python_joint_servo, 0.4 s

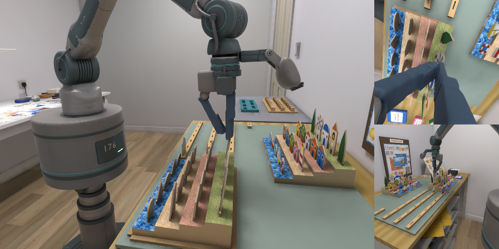R joints 10 41 83 1 54 64, 658 -110 152, 3 0 -100, 96 27 3, 0. Torso joints 170. Base. Camera 822 -616 335, -45 85 -29, 89 46 -3
arm.servo_j([0.176, 0.711, 1.450, 0.010, 0.950, 1.112])
arm.gripper.move(0.000)
torso.move(0.170)
base.move(0.000, 0.000, 0.000)

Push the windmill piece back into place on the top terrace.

arm.servo_j([0.178, 0.706, 1.459, 0.011, 0.943, 1.111])
arm.gripper.move(0.005)
